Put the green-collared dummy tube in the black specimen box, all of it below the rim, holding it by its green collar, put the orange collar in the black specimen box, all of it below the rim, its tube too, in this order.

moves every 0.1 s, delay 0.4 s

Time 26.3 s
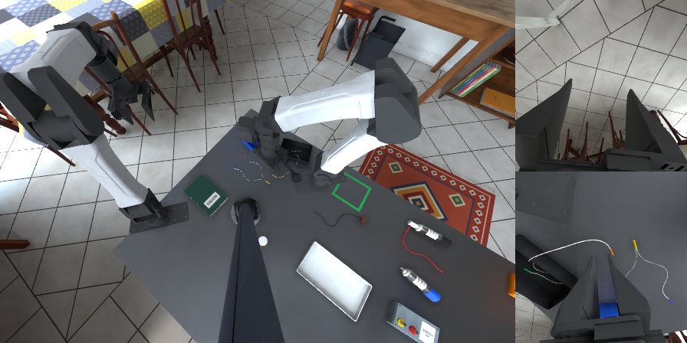C567 R516646312501600500431501427018 L395628354501600501404501474075

R490517501
R491517500
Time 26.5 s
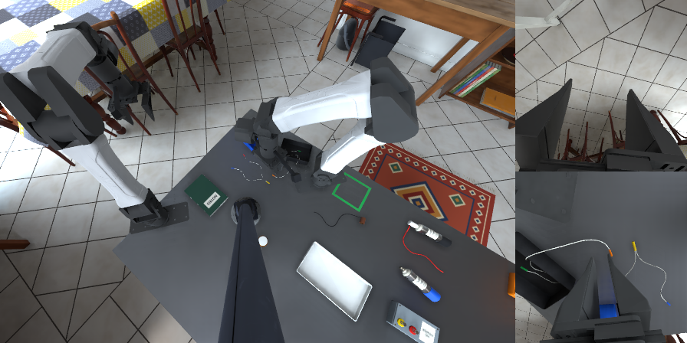C567 R516647312501600500434501425018 L395628354501600501404501474075

R492516500
R493512500
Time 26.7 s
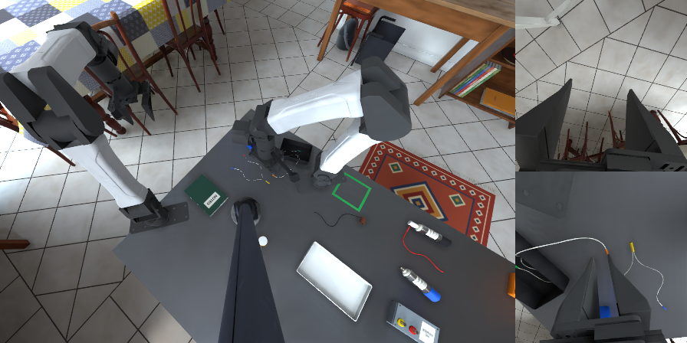C567 R514649312502600500439501421018 L395628354501600501404501474075

hold
hold
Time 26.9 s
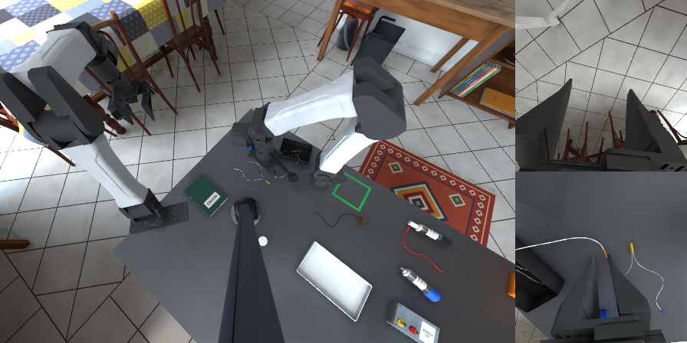C567 R513651312502600500440501420018 L395628354501600501404501474075

R496505500500499502482
hold
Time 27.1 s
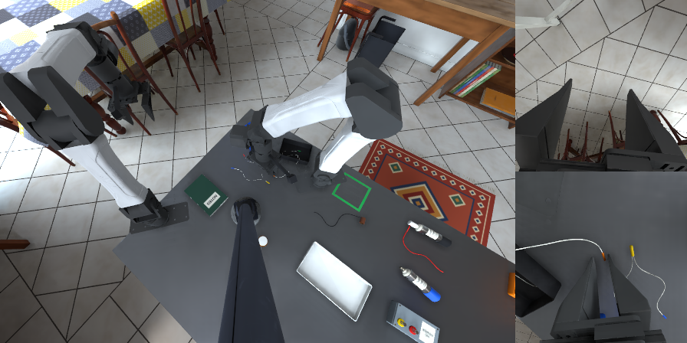C567 R512653312502600500440501420018 L395628354501600501404501474075

hold
R499505505
hold
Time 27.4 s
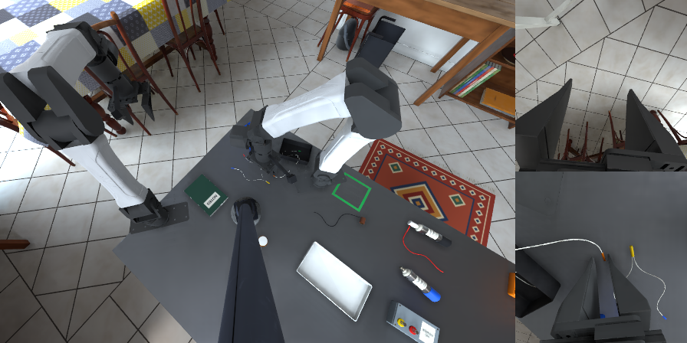C566 R512654312502600500441501420018 L395628354501600501404501474075

hold
R499497505503508500500
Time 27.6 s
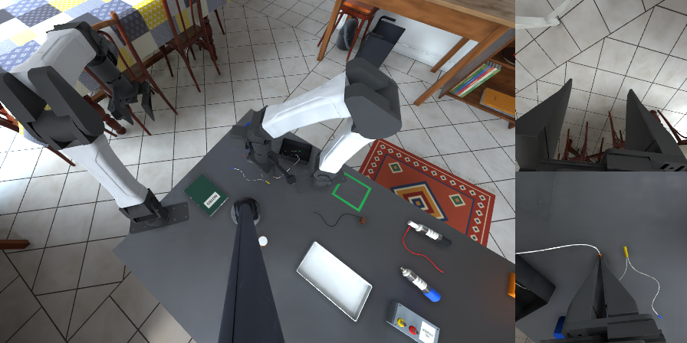C566 R511654311500600498441498420002 L395628354501600501404501474075

R499489505503517500500
R499477505503532500500
R499466506502544500500
R499465515501553498500
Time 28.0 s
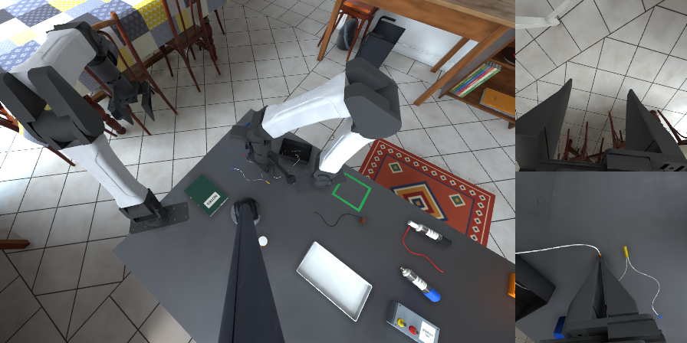C566 R511654311500600498440498420002 L395628354501600501404501474075

R500469525499559496500
R499477538499562496500
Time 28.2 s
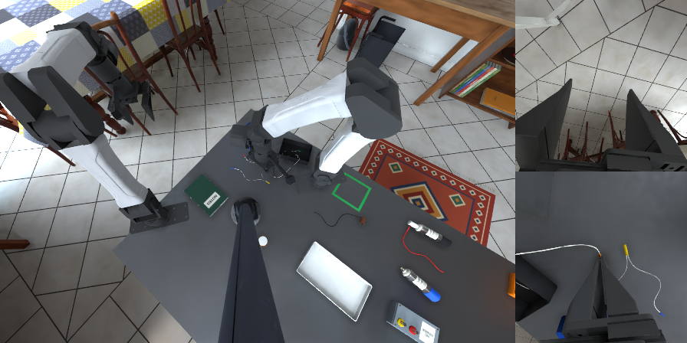C567 R511652312499600499436499424002 L395628354501600501404501474075

R497483548498562496500
R495489553499562497500
